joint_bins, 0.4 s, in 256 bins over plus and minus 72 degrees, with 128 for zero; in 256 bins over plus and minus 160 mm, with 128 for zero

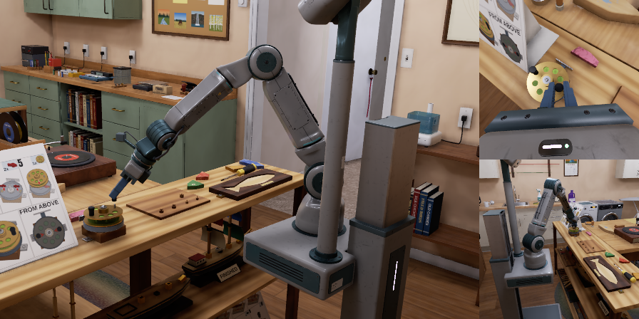R joints -37 25 18 108 132 -15 48, 451 469 119, 42 43 -79, 72 -70 0, 16. Torso joints 485. Base. Camera -832 1265 658, 67 -68 -28, -70 -71 4

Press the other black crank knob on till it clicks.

123 129 122 128 129 131 128 0 128 128 128 128
